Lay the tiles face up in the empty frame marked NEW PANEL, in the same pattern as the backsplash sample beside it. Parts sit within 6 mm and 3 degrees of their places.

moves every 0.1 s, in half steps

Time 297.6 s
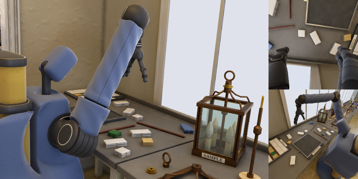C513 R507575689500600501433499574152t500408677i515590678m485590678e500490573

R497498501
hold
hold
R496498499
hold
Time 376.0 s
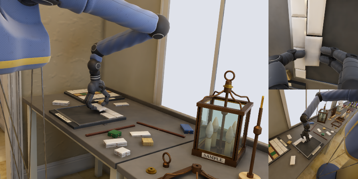C513 R454624677512599510422516439042t500466658i515530660m485530660e529497616

hold
R498496499500502500500
hold
hold
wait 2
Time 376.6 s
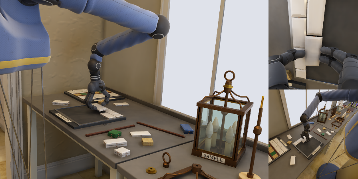C513 R454624677511599510421515440042t500466658i515530660m485530660e529497616

hold
R496498499
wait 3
R496506499
R496514499
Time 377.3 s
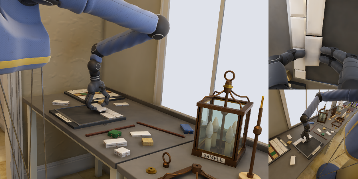C513 R454626677512599510421515440042t500466658i515530660m485530660e529498616

R496514500499500502500
R496512500
R496508499
R497504497t500507497
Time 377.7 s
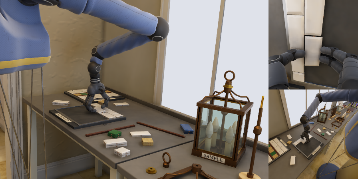C513 R454629677511599510421515440042t500466658i515530660m485530660e528500616

R499500497
hold
R499498497
hold
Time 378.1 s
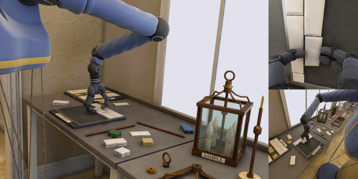C513 R454629676511599510421515440042t500466658i515530660m485530660e528500615

hold
R498496499
Rt500505498i500496499m500496499
Rt500502499i500499499m500499499
Rt500499501i500501500m500501500
R501498503t500499502i500502500m500502500
R505496504
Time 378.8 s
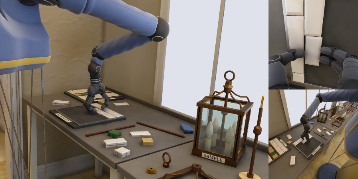C513 R454629677511599510421515440043t500465659i515531660m485531660e528500615

R505496504t500500499i500504500m500504500
R503498503t500501498i500503500
R499498502
R497494501
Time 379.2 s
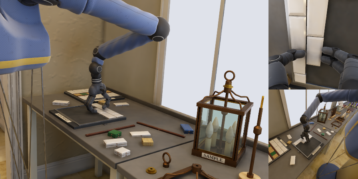C513 R456629677511599510421514440046t500465658i515534660m485534660e529500614

R496488500
R496482499500498500500t500499500
R499478502500494500500
R502476507498486499500
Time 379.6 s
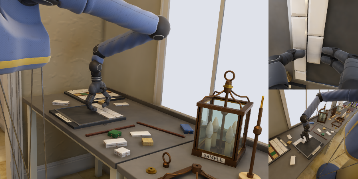C513 R456626678510599510423514438047t500465658i515534660m485534660e529498614

R507474516497476501500
R513474527497468501500
R521478540497464503500e507470498
R525484551497464503500
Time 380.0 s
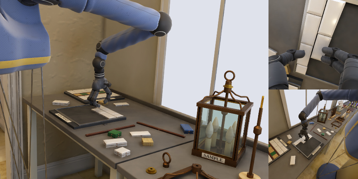C513 R459621683507599510438512422047t500465658i515534660m485534660e531493614

R531488559497464501500
R532492562497464501500
R535492565496464500500
R535494565496464500500e487482527
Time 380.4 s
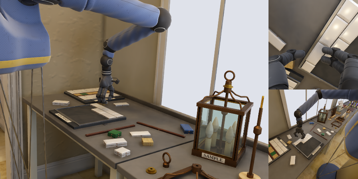C513 R466620697503600508462509408047t500465658i515534660m485534660e530488618

R534496563497464501500e488482525
R534496563497464501500e485484528
R535496565498464499500e481486533
R534496567498464499500e477486538
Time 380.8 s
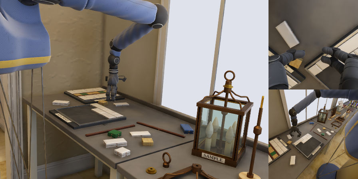C513 R474620711500600506488506401047t500465658i515534660m485534660e526484625

R533498564496464499500
R533496564496464499500
R532500562498466499500
R532506560498466499500
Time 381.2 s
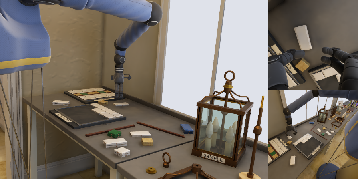C513 R482620725499600503515503401047t500465658i515534660m485534660e519481635

R527514551497464497500
R520518542497466497500
R512522529499474497500
R507518516501484498500
